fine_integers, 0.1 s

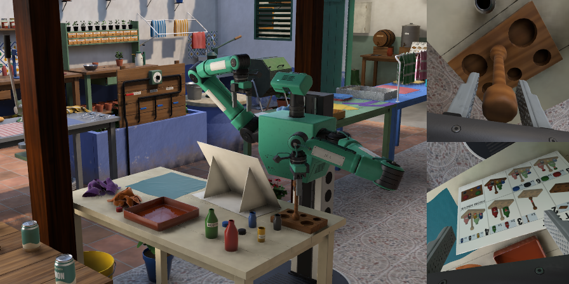R 304 -134 441, -4 0 -100, 30 96 -1, 110. L 424 269 154, -2 1 -100, -70 -72 1, 46. Base. Camera 2233 1485 887, -71 -66 -24, -68 73 -1
30423,-13400,44123,-4629,-30649,30,11000,42400,26875,15401,-29092,11854,278,4636,0,0,0

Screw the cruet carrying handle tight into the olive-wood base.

30418,-13387,44131,-4630,-30649,20,11000,42340,26789,15417,-30782,6077,227,4636,-2,-4,-1
